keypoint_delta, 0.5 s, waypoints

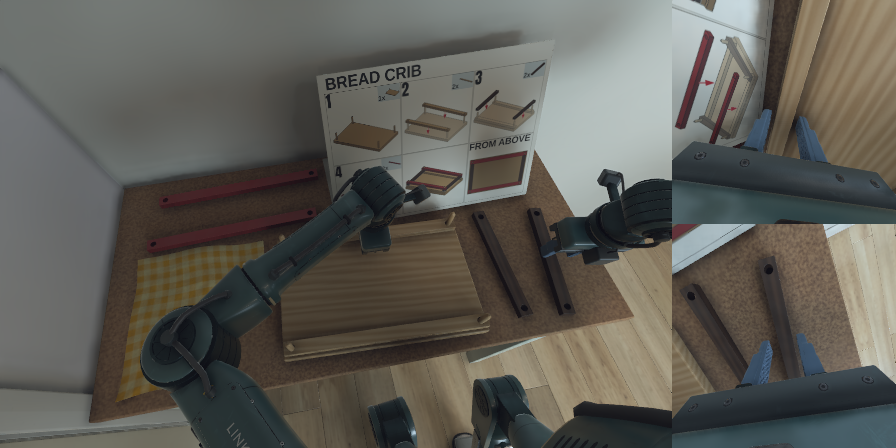R 398 593 262, 0 99 16, 100 0 0, 36. L 43 601 307, -1 98 20, 13 20 -97, 36. Base. Camera 639, -3 88 48, 100 3 0

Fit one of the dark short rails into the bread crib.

R502525521499503460499503461 L499493499501501496500499505
